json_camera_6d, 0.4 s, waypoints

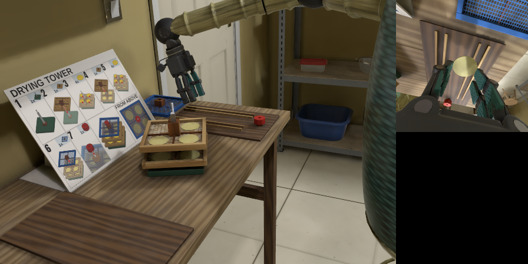R -18 -129 1403, 37 90 25, 48 -41 77, 49. Camera 560, -7 -90 -43
{"arm": {"position": [-0.018, -0.129, 1.403], "rotation": [-0.796, 0.160, 0.584, 0.483, -0.413, 0.772], "gripper": 0.049}}

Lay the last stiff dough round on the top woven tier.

{"arm": {"position": [-0.057, -0.109, 1.242], "rotation": [-0.717, 0.103, 0.690, 0.610, -0.387, 0.692], "gripper": 0.048}}
